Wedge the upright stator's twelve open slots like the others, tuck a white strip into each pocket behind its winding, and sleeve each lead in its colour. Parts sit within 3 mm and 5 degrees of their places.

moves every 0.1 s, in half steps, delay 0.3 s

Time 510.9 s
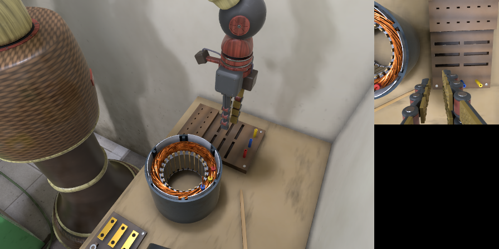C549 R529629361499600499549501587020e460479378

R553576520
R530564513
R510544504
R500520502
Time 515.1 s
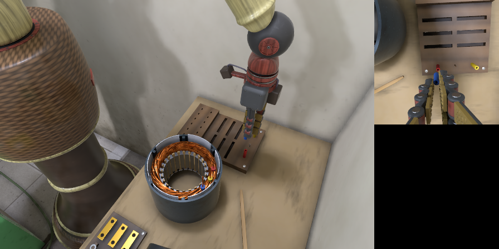C549 R534630353501600500550500587008e461482373

R429438419
R429438419
R431442419
R433458421
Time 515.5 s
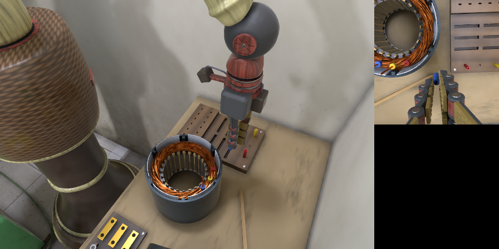C549 R520618336501600500549499587008e450471365

R439480430
R460508454
R481526481
R496524498
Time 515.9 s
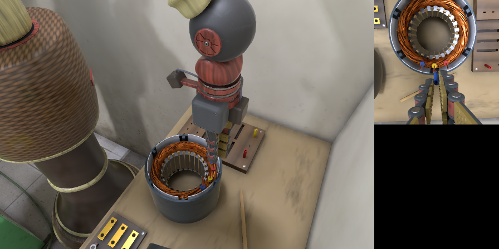C549 R507610321501600500549499587008e441465359

hold
R498496502
hold
hold
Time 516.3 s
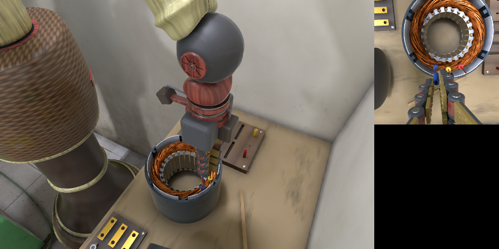C549 R506614318500600500550500587008e442467357

R496502500
R494506500
R494512500
R496522502
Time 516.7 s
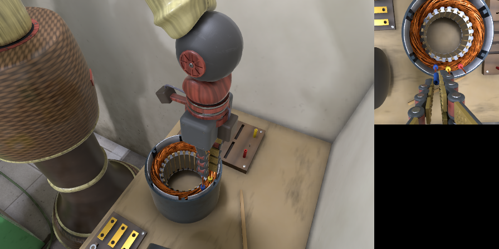C549 R505614318500600500550500587008e442467357

R498538502
R496552502
R496550500
R496536502
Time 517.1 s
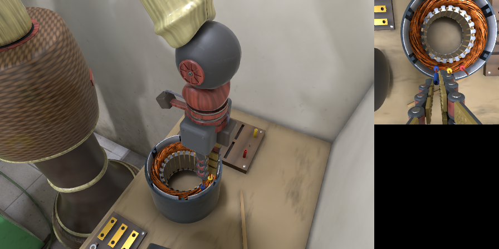C549 R505619318501600499550500587008e443470355

R496516502
hold
hold
hold
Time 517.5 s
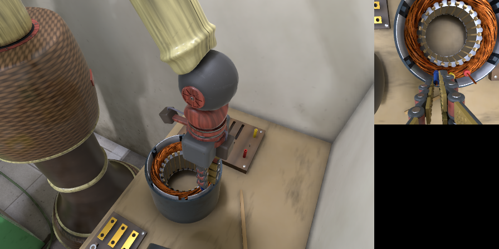C549 R505627318500600500550500587008e446475354

hold
R496498502500498500510
R496498502500498500507
hold
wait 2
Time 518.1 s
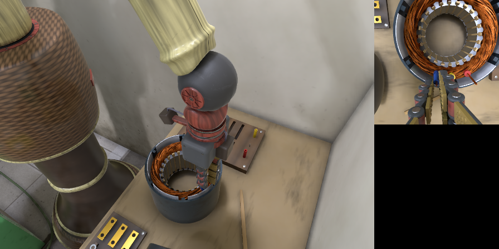C549 R505627318501600499549500587008e446475354

hold
hold
hold
hold
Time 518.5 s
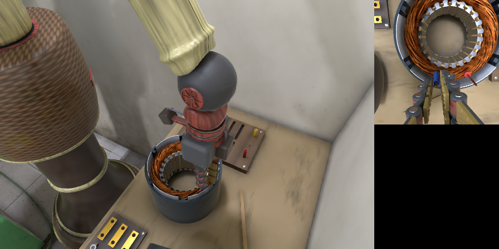C549 R505627318500600499549500587015e446475354

hold
R498490502
R498482502
R498468502
R498454502
R500424506
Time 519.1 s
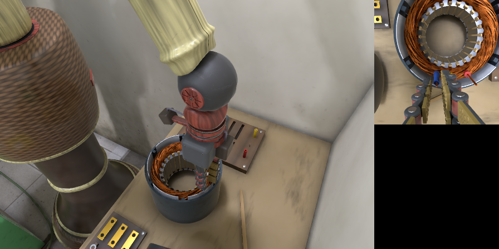C549 R505626318500600499549500587015e446474354

R505410514
R529440539
R549494568500500500505
R563540584
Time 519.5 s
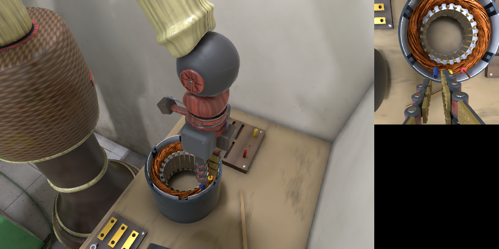C549 R505615318501600499549500587015e441466358

R565552585
R561556584
R559554584
R559556584
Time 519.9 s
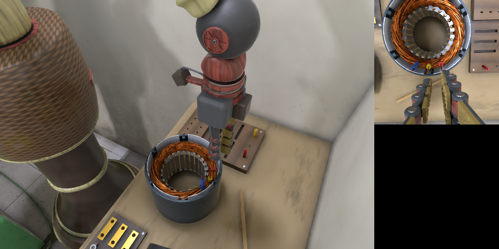C549 R516615331500600499549501587016e449470364

R561556582
R561556582
R561556582502502498500
R561556582
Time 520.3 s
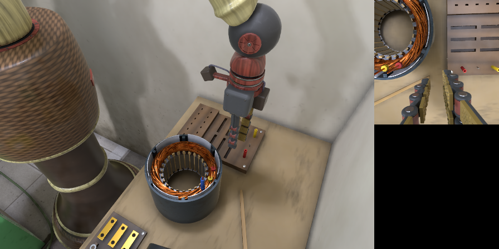C549 R528626348500600499549501587020e459480372

R561556582
R559554578
R551552572
R532544547
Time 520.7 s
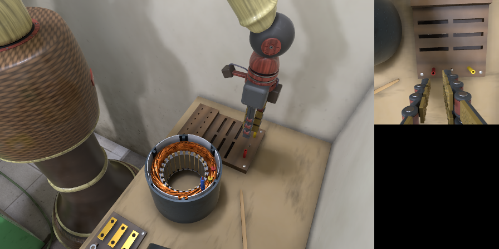C549 R541638364500600499550501587020e469492380

R513536523
R500520502
hold
hold
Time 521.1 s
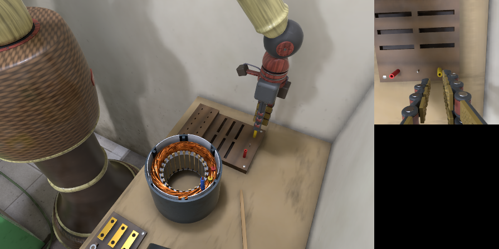C549 R550649377500600499550500587020e475503386

hold
hold
R498508502
R498520500
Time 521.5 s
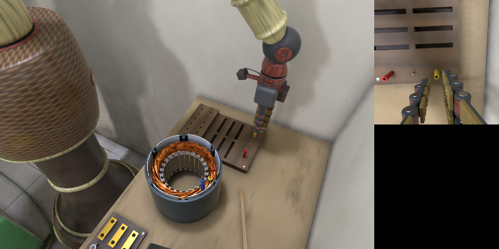C549 R550650376501600500550500587020e475504386

R496530500
R498526500
R496514502
R498502502
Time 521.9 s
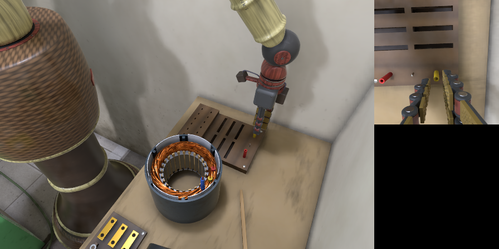C549 R551655376501600500550500587020e476507386

hold
R496498502500500500480
R496498500
hold
